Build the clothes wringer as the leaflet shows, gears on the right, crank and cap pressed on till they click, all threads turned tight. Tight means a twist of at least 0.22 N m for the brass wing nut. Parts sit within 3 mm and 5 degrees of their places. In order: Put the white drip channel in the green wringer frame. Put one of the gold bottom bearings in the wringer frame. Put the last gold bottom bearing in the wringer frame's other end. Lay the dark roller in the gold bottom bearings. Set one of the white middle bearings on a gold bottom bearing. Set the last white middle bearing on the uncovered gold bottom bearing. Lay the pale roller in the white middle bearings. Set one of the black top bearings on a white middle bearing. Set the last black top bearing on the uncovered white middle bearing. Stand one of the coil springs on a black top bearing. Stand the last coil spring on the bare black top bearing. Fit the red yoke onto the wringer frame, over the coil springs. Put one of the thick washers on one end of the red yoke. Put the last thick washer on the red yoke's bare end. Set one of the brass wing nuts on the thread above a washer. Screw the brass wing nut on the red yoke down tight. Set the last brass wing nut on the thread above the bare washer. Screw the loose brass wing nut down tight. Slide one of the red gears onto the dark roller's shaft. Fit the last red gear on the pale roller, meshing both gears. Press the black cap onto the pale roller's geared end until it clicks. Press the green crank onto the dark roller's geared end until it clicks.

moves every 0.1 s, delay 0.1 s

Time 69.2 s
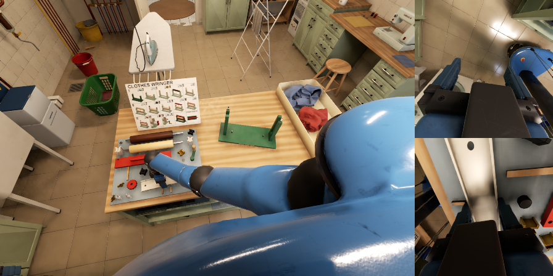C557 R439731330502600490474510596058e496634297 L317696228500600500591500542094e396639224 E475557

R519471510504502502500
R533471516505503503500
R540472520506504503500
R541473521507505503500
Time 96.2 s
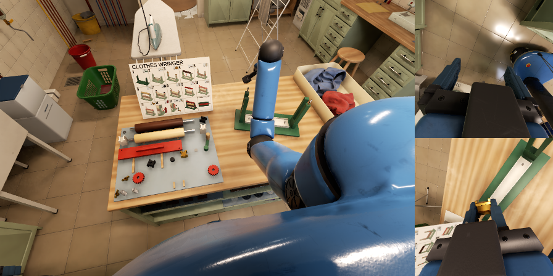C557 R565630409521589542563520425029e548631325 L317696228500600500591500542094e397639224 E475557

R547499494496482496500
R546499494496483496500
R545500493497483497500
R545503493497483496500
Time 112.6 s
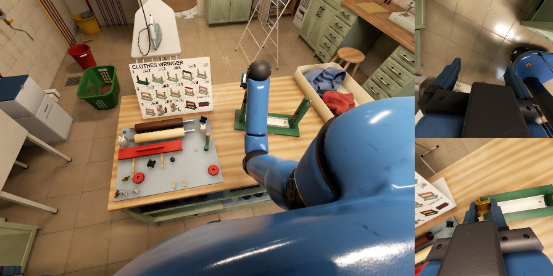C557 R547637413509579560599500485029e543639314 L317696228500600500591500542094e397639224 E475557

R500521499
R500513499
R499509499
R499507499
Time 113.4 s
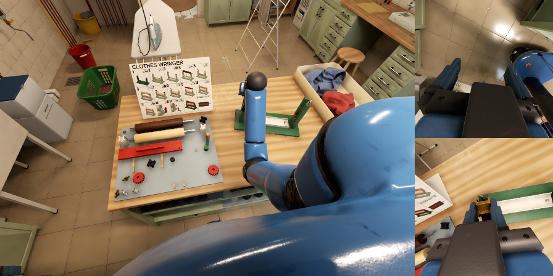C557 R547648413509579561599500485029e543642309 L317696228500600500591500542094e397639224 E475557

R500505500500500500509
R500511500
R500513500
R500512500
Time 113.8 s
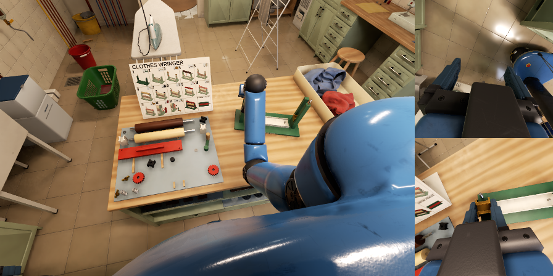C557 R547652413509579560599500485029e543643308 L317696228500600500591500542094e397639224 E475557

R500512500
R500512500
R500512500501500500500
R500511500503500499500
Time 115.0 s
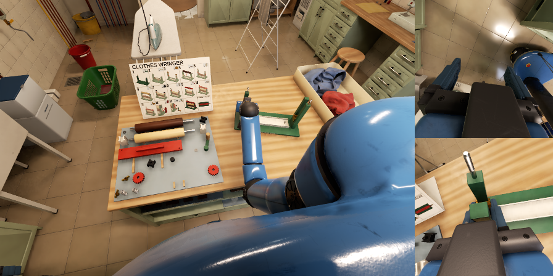C557 R547669414511564576599500485029e542649291 L317696228500600500591500542094e397639224 E475557

R500524499
R500521499
R500515499
R500509500
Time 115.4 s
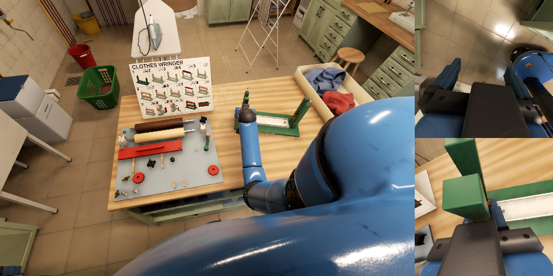C557 R547680414511564576599500485029e542650289 L317696228500600500591500542094e397639224 E475557

R500504500
hold
hold
hold
R500502500499500500510
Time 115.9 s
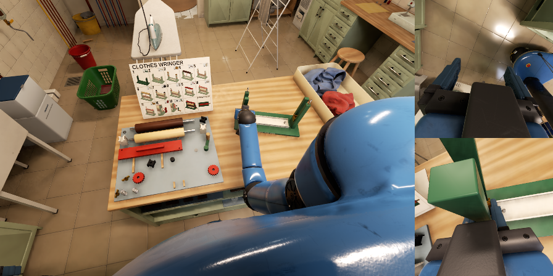C557 R547681414511563576599500485029e542650289 L317696228500600500591500542094e397639224 E475557

hold
hold
hold
R500500500
hold
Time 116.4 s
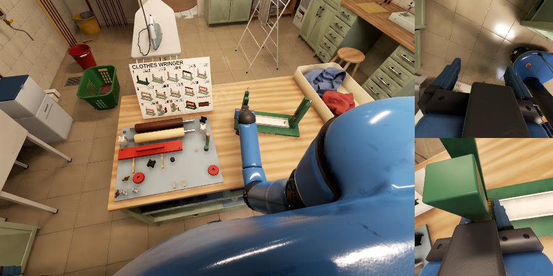C557 R547681414511564576599500485039e542650289 L317696228500600500591500542094e397639224 E475557

hold
hold
R499490489500500500519
R497481478
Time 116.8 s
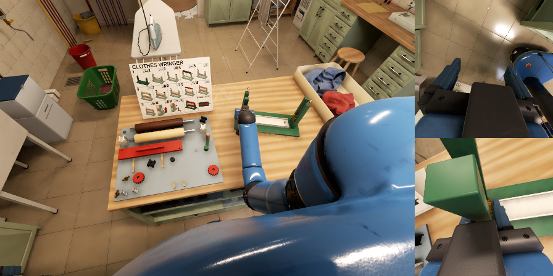C557 R547681413511564576599500485039e542650289 L317696228500600500591500542094e397639224 E475557

R496477473
R495477473
R493480477499503501500
R490485483497507503500
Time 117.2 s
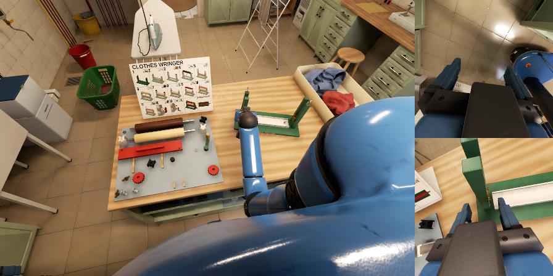C557 R545671402512564576599500485058e542652280 L317696228500600500591500542094e397639224 E475557

R485493493496511505500
R482499502495514506500
R481502505495515506500
R481502505495515506500
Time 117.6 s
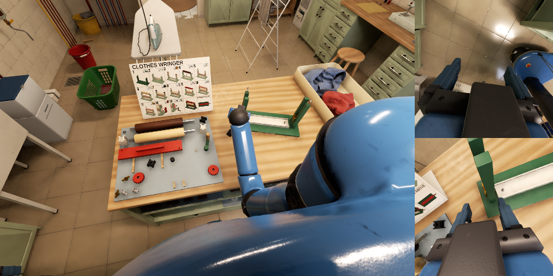C557 R538668399520570569594506467058e540651282 L317696228500600500591500542094e397639224 E475557

R481502504495515507500
R481501504495515507500
R481501503495515506500
R481501503495515506500
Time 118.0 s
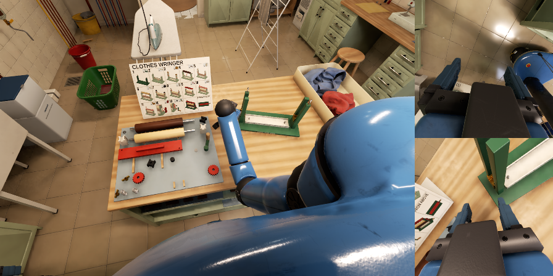C557 R530669401527577558583511445058e536649293 L317696228500600500591500542094e397639224 E475557

R481502504495515507500
R481502504495514506500
R484501503495512505500
R487500502496509504500
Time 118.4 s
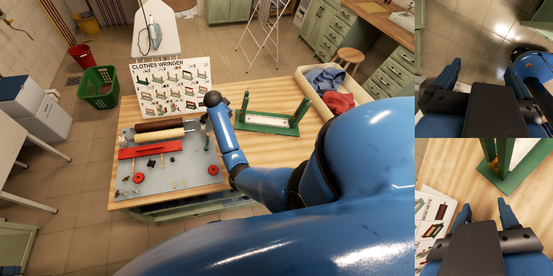C557 R521670402532584545567513427058e530644303 L317696228500600500591500542094e397639224 E475557

R493500500498505503500
hold
hold
hold
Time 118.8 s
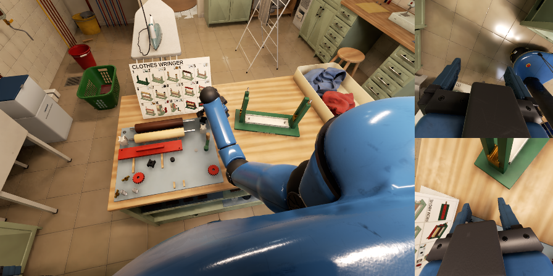C557 R519670403532586540562514423058e528642307 L317696228500600500591500542094e397639224 E475557

B501502502
B503509512
B506520528
B509530540
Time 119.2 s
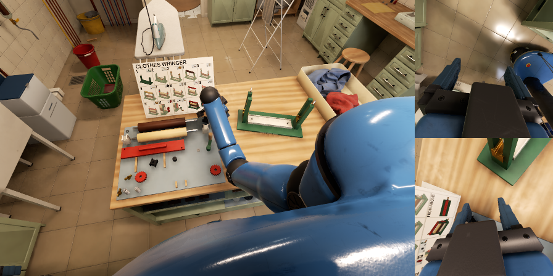C557 R518671402531586540562514423058e528642306 L316695228499600500591501542094e396639225 E475557

B510532542
R495498499 B508524532
B504512517
B504509514
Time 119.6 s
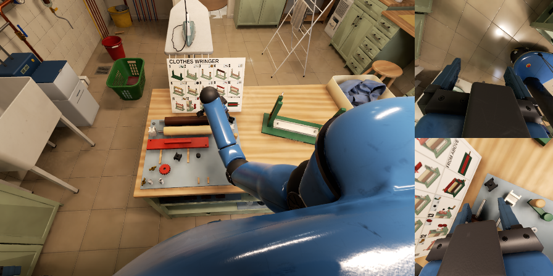C557 R521670403533585541562513423058e533642308 L319699228501600500591499542094e402638225 E475557

B508517527
B513527540
B514530542
B512524532
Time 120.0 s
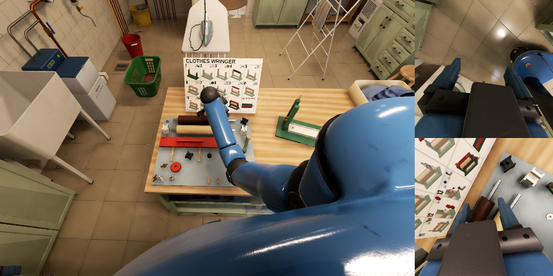C557 R517671403530586540562514423058e527642306 L315694228499600500591501542094e394639225 E475557

B506512516
hold
hold
hold
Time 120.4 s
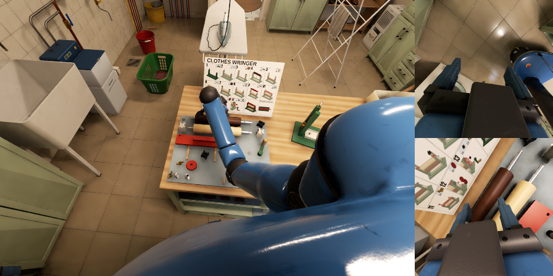C557 R520670403532586540562513423058e529642308 L318697228501600500591499542094e398638224 E475557

hold
hold
hold
hold
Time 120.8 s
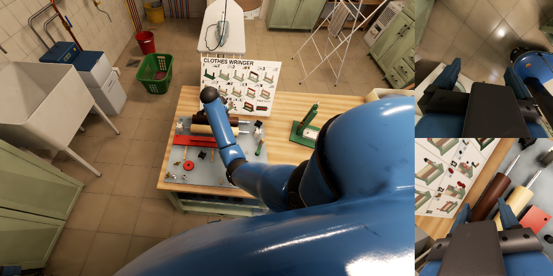C557 R519670403532586540562513423058e529642307 L317697228500600500591500542094e398639224 E475557

hold
hold
B500500500 E498499
E481496
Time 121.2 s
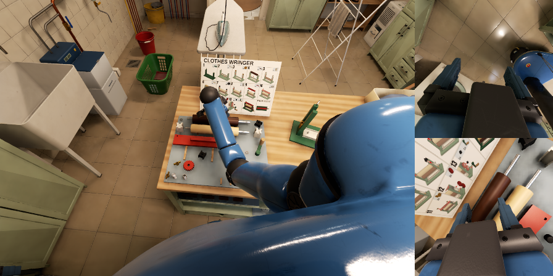C557 R518670403531586540562514423058e526642307 L316696228500600500591500542094e395639224 E475557

E451490
E421484
E403481
E406482
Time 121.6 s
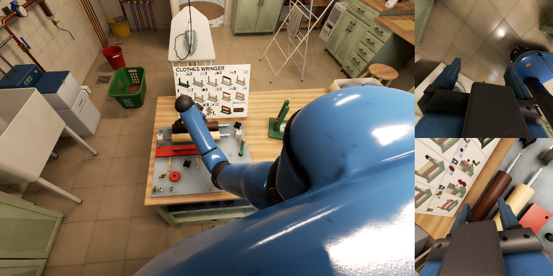C554 R481671402522586547578513439058e511643311 L323698187500600500579500561094e402639201 E462554

E429486
hold
hold
hold
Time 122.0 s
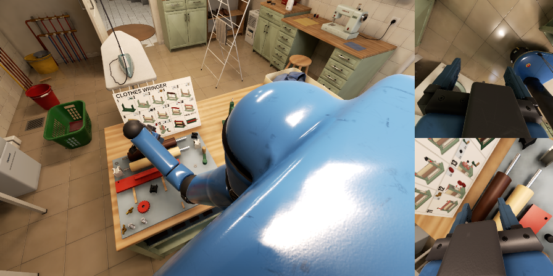C551 R432672388507586551592514464058e487644310 L343698136500600500558500582094e415640172 E446551

hold
hold
hold
hold
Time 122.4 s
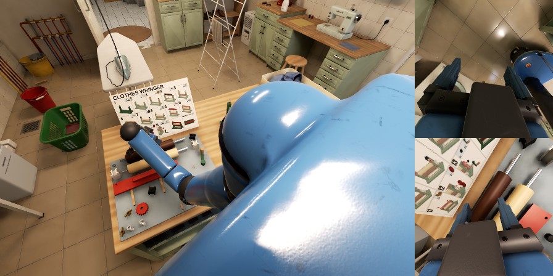C551 R430672388507586551593514465058e486644310 L344698135500600500557500582094e415640171 E445551

R494500498498505501500
R488501496495510502500
R484501494494513502500
R483501494493514503500
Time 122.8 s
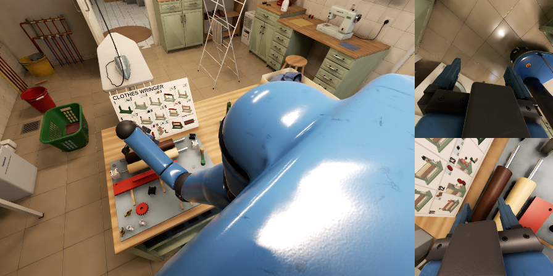C551 R427672387510588546588513455058e483642312 L344698135500600500557500582094e415640172 E445551

R482501494492514503500
R483501494493514503500
R483501494493514503500
R482501494492515503500
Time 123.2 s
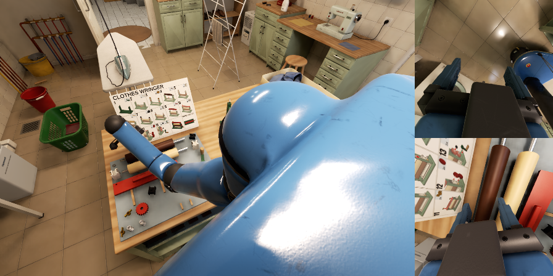C551 R419673384515593533575511435058e474634317 L344698135500600500557500582094e415640171 E445551

R481501494492515504500
R481501494493514504500
R482500494493514503500
R482500494493514503500
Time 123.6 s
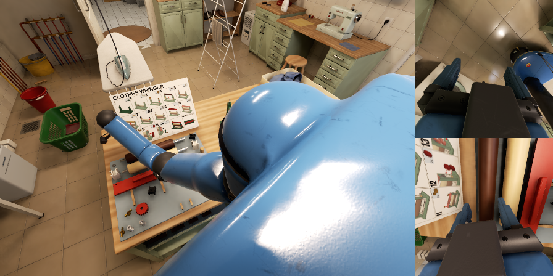C551 R410674381517597518558505419058e466625322 L344698135500600500557500582094e415640171 E445551

R485500495494512503500
R489500496496509502500
R494500497498505502500
R498499499499501501500
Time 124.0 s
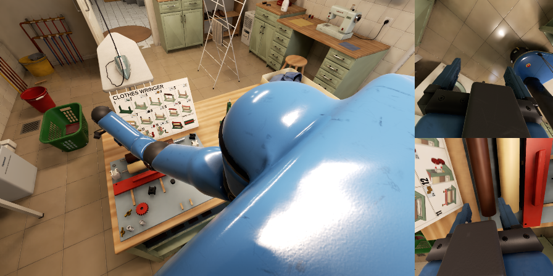C551 R404674379516598508543500410058e460616327 L344698135500600500557500582094e416640171 E445551

hold
hold
hold
hold
R512511505
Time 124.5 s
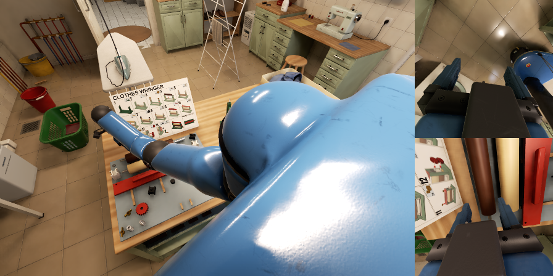C551 R404674379515599507543500410058e460616327 L344698135500600500557500582094e415640171 E445551

R525522510
R532528513
R533528514
R527526511
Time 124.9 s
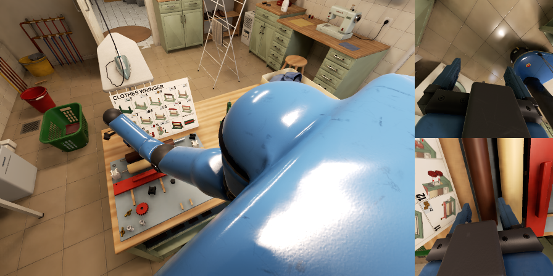C551 R413682383515599507543500410058e466622327 L345698135500600500557500582094e416640172 E445551

R518522507
R509519503
R503517500
R501510500
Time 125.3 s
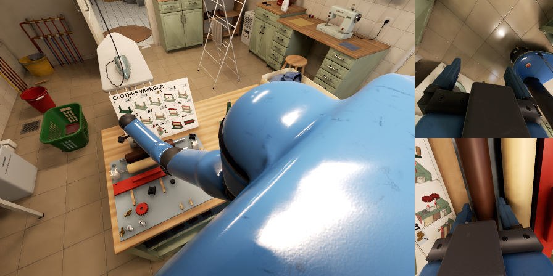C551 R421693386515599507543500410058e471626328 L344698135500600500557500582094e415640171 E445551

hold
hold
hold
hold
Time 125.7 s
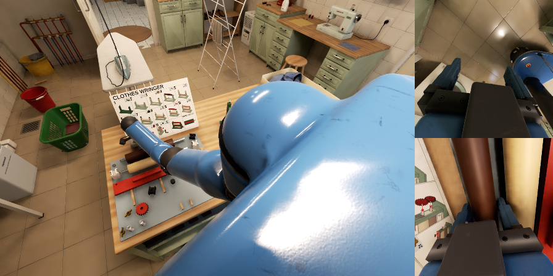C551 R422695386515599507543500410058e471626328 L344698135500600500557500582094e415640171 E445551

hold
R500500500500500500483
hold
hold
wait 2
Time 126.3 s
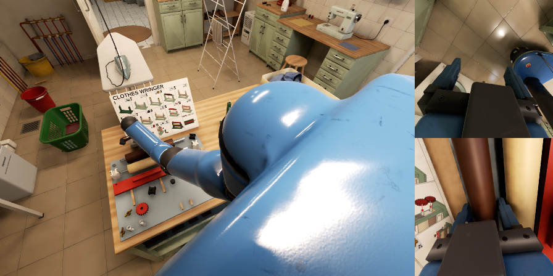C551 R422695386515599507543500410056e471626328 L344698135500600500557500582094e415640171 E445551

hold
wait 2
R500485500
R504472501501500500500
R517467503503501501500
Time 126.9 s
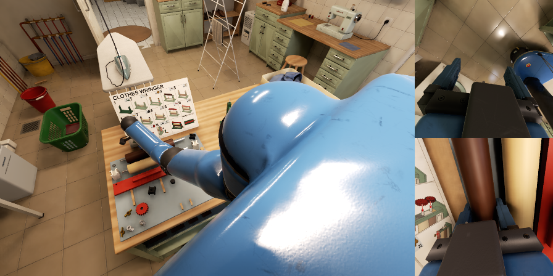C551 R422693386515599507543500410050e471626327 L345698135500600500557500582094e416640171 E445551

R533468504505502502500
R544470506507502502500
R548473507508503502500
R549475507508503502500
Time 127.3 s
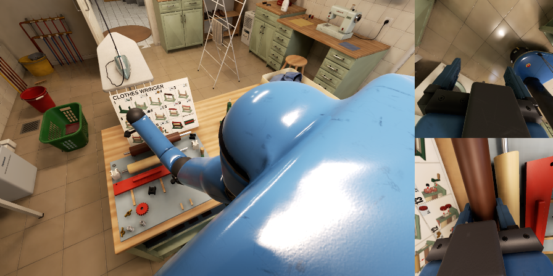C551 R435680388513598514542508409050e482636323 L345698135500600500557500582094e416640171 E445551

R549475507508503501500
R548474507508503501500
R548473507508503502500
R549474507508503502500
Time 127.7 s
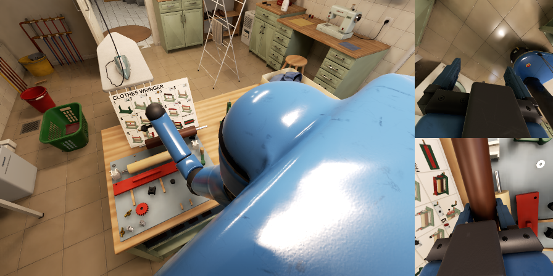C551 R456670391510596525537520409050e494644317 L345698135500600500557500582094e416640171 E445551

R550475507508503502500
R551476508507503501500
R551478507506503500500
R552481507505503500500
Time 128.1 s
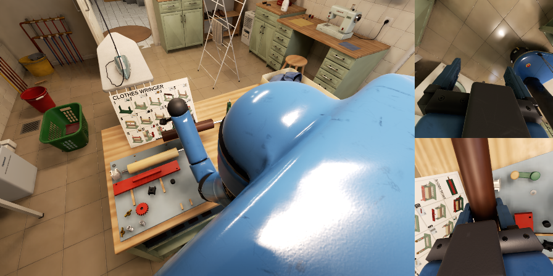C551 R478660395508593535533531411050e504648313 L344698135500600500557500582094e415640171 E445551

R553483507505503500500
R554486507504503498500
R554489506502504497500
R555492506500504497500
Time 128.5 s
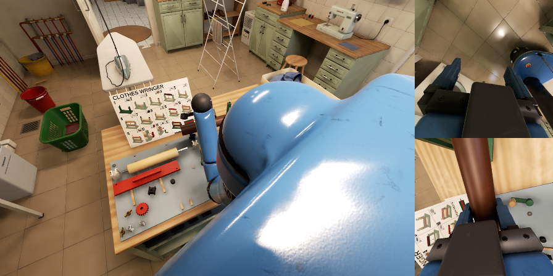C551 R502653398510591541529537412050e512649312 L344698135500600500557500582094e415640171 E445551

R555494506500504497500
R556496505499504496500
R556496505498504496500
R555497505497504497500
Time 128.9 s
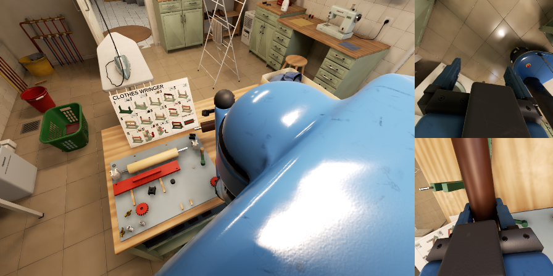C551 R526652400517590539526534410050e519649315 L344698135500600500557500582094e415640171 E445551

R555497505497503497500
R555497505496503498500
R555497505494504499500
R555497504493503500500
